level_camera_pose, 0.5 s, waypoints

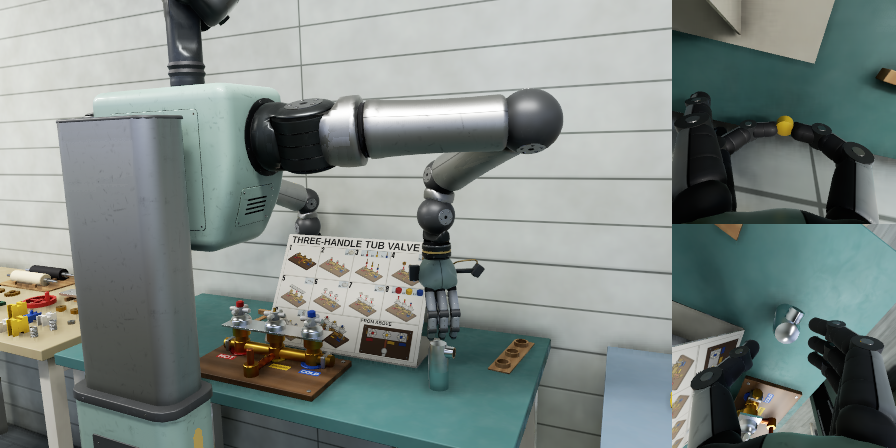R 199 410 1105, 1 100 -2, 5 -2 -100, 57, tips 0 -39 145, 23 36 147, 0 36 147, -23 36 147. L -74 508 1606, 8 100 -1, -94 8 34, 12, tips 0 16 128, 23 -86 142, 0 -14 130, -23 -78 145. Base. Camera 545, -1 17 99, 100 4 0
R550602526501600498505498400057t500500500i500500500m500500500r500500500 L481627652508600499406508534012t500500500i500500500m500500500r500500500 B500500500

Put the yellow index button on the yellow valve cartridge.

R550603526 L461613653506600494440508580000t500489494m500518490
